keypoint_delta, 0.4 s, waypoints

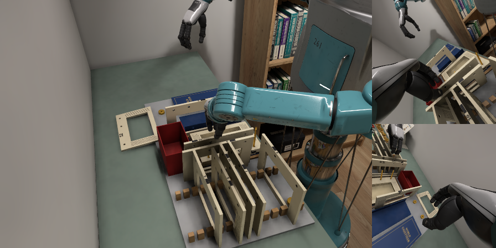R 6 436 979, 0 100 0, -76 0 -65, 45, tips 15 17 124, 24 77 125, 6 77 126. L 51 537 616, -6 99 9, 25 10 -96, 17, tips 15 -31 125, 24 -62 125, 7 -63 125. Base. Camera 748, -3 64 77, 100 5 0

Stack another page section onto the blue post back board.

R500500500503500503497500497t500500500m500500500 L471528482507502502504499511t500500500i500500500m500500500 B500500500
